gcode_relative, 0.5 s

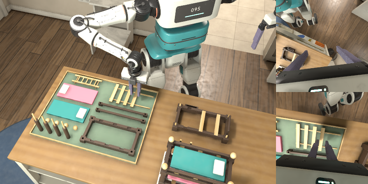R 276 -347 64, 0 0 -100, 56 83 0, 28. L 380 280 334, 0 0 -100, 0 100 0, 128. Base. Camera 1118 -606 1235, -57 19 -80, 31 95 0

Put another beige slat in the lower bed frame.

T1 G91 G1 X-2.1 Y-2.2 Z-5.4 A0.1 B-0.1 C-0.4 S28.0
